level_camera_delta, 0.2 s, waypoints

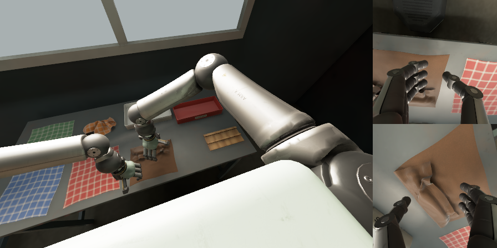R -175 653 300, -2 100 3, -19 3 -98, 102, tips 0 -61 146, 23 59 147, 0 59 147, -23 59 147. L -271 661 157, -1 100 4, -95 0 -31, 30, tips 0 25 145, 23 -23 147, 0 -23 147, -23 -22 147. Base. Head -18 54. Camera 1543, 0 81 59, 100 0 0

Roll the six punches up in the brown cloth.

R488507505500485499501t500500500i500500500m500500500r500500500 L502504496499500500499t500500500i500500500m500500500r500500500 B500500500
